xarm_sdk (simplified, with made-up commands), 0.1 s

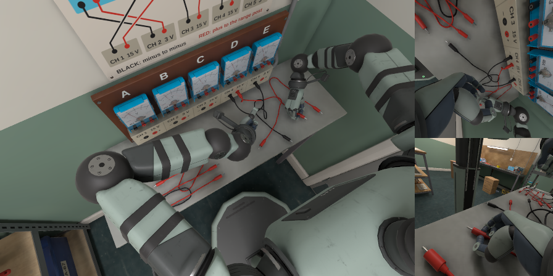R 369 -309 -2, -53 -21 -82, -36 93 0, 2, tips 15 28 90, 15 47 91, 5 37 56, -9 35 53. L 411 -83 167, 48 -88 -6, -2 -8 100, 11, tips 14 -23 90, 15 -56 91, 5 -36 63, -9 -34 55. Base. Camera 195 201 762, 33 -18 -93, -49 -87 -1
right.set_servo_cartesian([368.6, -309.3, -2.1, 179.7, -34.9, -158.5])
right.set_gripper_position(19)
right.move_thumb(14.9, 27.7, 89.8)
right.move_index(15.5, 47.2, 91.1)
right.move_middle(5.2, 37.1, 56.4)
right.move_ring(-8.7, 34.9, 52.6)
left.set_servo_cartesian([411.4, -82.7, 166.5, 93.4, -2.9, 28.3])
left.set_gripper_position(114)
left.move_thumb(14.3, -22.8, 90.3)
left.move_index(14.5, -56.2, 91.3)
left.move_middle(5.2, -36.1, 62.7)
left.move_ring(-8.7, -34.0, 55.4)
base.move(0.0, 0.0, 0.0)

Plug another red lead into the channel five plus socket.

right.set_servo_cartesian([366.4, -307.7, 3.6, 180.8, -36.1, -161.2])
right.set_gripper_position(0)
right.move_thumb(16.4, 40.8, 83.8)
right.move_index(18.0, 34.7, 84.2)
right.move_middle(5.2, 37.1, 54.4)
right.move_ring(-8.7, 34.9, 50.6)
left.set_servo_cartesian([411.7, -83.1, 166.3, 93.4, -2.8, 28.3])
left.set_gripper_position(116)
left.move_thumb(14.3, -22.7, 90.4)
left.move_index(14.5, -56.3, 91.3)
left.move_middle(5.1, -36.2, 62.8)
left.move_ring(-8.9, -34.0, 55.6)
base.move(0.2, 0.0, 0.0)
